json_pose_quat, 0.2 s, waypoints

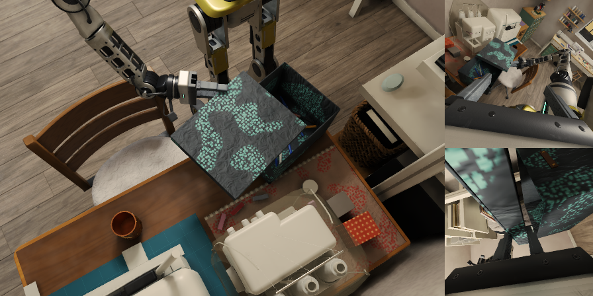R 338 -291 216, 60 80 -5, -7 -2 -100, 30. L 255 53 541, 16 -84 -51, -89 -35 29, 110. Camera 752 -566 1063, -30 20 -93, 54 84 0
{"right": {"position": [0.338, -0.291, 0.216], "rotation": [0.657, -0.683, 0.246, -0.203], "gripper": 0.030}, "left": {"position": [0.255, 0.053, 0.541], "rotation": [0.375, 0.758, -0.428, 0.320], "gripper": 0.110}}

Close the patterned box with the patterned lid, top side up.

{"right": {"position": [0.341, -0.234, 0.219], "rotation": [0.653, -0.683, 0.254, -0.207], "gripper": 0.020}}
